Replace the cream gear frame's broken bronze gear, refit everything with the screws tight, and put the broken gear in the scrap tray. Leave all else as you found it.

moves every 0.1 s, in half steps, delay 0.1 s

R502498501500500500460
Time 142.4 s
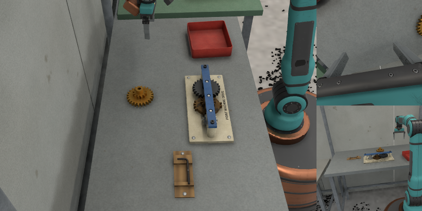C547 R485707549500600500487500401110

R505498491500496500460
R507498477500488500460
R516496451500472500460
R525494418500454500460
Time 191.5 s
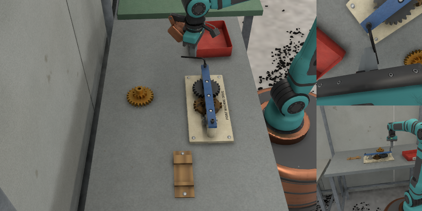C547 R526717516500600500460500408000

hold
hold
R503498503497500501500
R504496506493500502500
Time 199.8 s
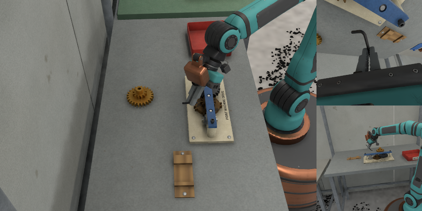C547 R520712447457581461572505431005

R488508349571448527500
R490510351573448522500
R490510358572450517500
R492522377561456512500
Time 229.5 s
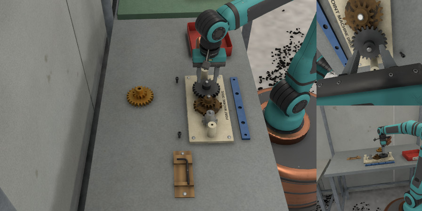C547 R538723489500600500400500500048

R502536501
R502526501
R502516501
hold
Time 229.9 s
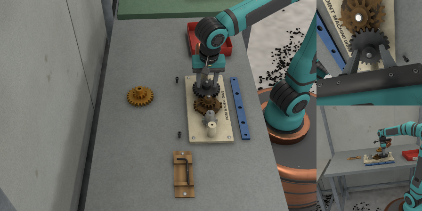C547 R538730489500600500400500500048

R502502501
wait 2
R502498501500500500460
R502498501500500500460
R502498501500500500460
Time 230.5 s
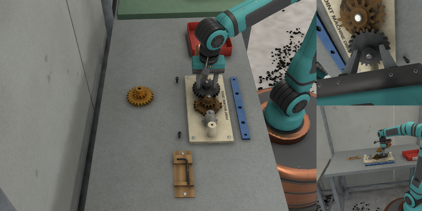C547 R538730489500600500400500500048

R502498501500500500468
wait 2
R502494501
R502488501
R502476501
R502458501
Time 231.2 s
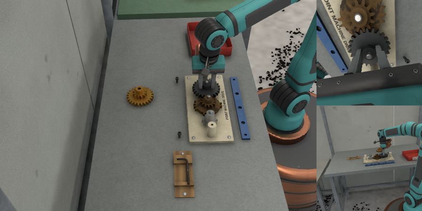C547 R538730489500600500400500500032

R502442501
R502428501
R499426497
R490430492
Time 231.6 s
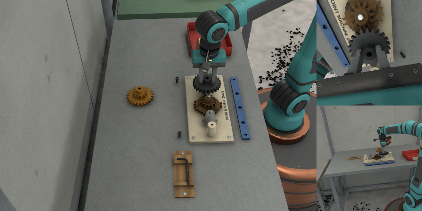C547 R538720489500600500400500500032

R471442478
R444456459
R415470437
R391484420
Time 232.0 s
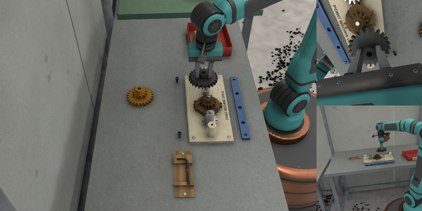C547 R532713485500600500400500500032

R380492410
R379496408
R390506418
R412520434
